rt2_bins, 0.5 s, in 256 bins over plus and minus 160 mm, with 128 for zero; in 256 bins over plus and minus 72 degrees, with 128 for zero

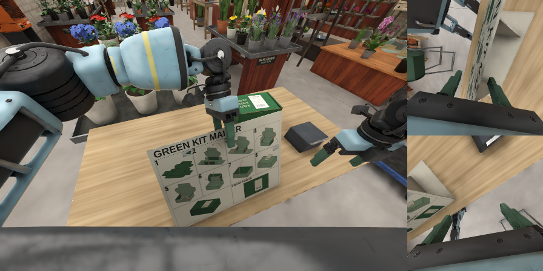R 375 -395 182, -1 -1 -100, -1 -100 1, 110. L 420 -62 237, -45 -20 -87, 81 32 -49, 60. Base. Head 0 50. Camera 173 0 546, 64 0 -77, 0 -100 0

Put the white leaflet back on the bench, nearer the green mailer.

0 128 128 128 128 128 128 0 148 136 166 128 128 128 98 128 128 128 128 128
